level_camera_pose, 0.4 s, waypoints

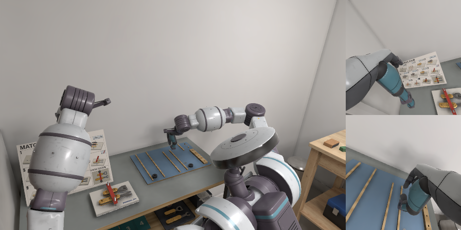R 17 792 1303, -2 100 2, -27 -2 96, 10, tips 24 36 133, 26 79 135, 9 55 93. L -367 435 793, -11 97 23, 71 24 -67, 119, tips 22 14 152, 30 -130 154, 6 -130 154. Base. Camera 884, 1 40 92, 100 -3 0
R504698576498600502473498596010t500500500i500500500m500500500 L408609448489597523571524433119t500500500i500500500m500500500 B500500500

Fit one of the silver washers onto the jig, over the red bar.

R522698599500600503517497598011
